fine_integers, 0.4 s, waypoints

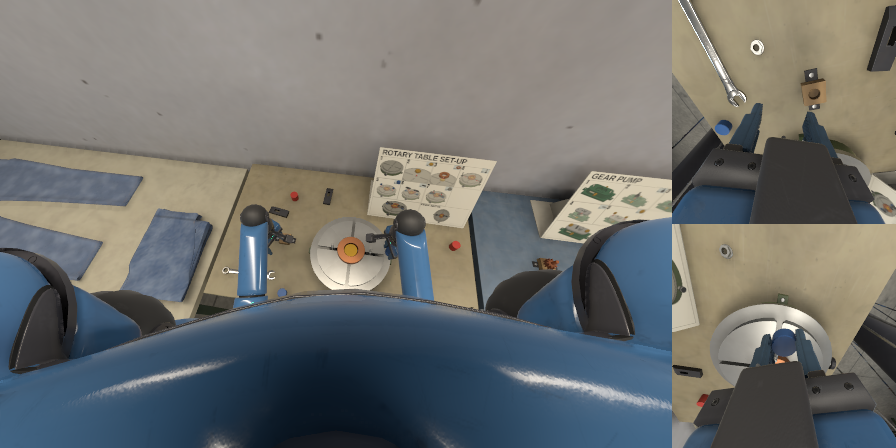R 327 -203 152, 0 0 -100, -98 -18 0, 33. L 392 217 100, 0 0 -100, 83 -56 0, 59. Base. Camera 91 -2 899, 42 -2 -91, -5 -100 0
32728,-20297,15226,24077,-20126,13,3275,39198,21656,9992,27775,14675,-36,5937,0,0,0

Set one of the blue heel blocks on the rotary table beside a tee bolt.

32678,-20370,15259,24090,-20137,9,102,39182,21574,10021,27789,14681,-22,5937,-188,-98,895
